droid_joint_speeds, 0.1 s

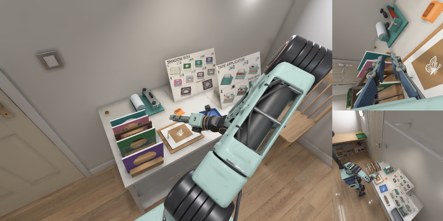R joints 75 52 17 124 -95 -51 -117, 446 -206 144, 81 40 -43, -6 -67 -74, 19. Torso joints 429. Base. Head -29 46. Camera -10 96 766, 61 -33 -72, -48 -88 0

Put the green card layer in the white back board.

[-0.19, 0.02, -0.07, -0.47, -1.03, -0.41, -0.36, 0.83, 0.000, 0.000, 0.000, 0.00, 0.00, 0.00]
